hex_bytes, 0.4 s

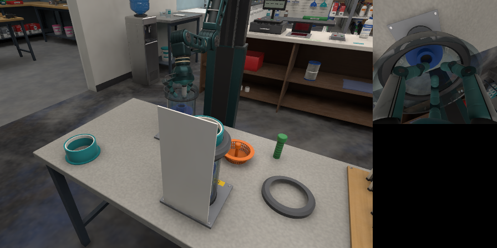R -19 419 887, -7 96 27, -23 -28 93, 27, tips 0 -22 153, 20 11 152, -18 10 152. Base. Camera 620, 1 54 84, 100 -1 0

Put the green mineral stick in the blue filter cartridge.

63279F464AAC8646B7A4C80079880084582D7FD7A28327FC800800800
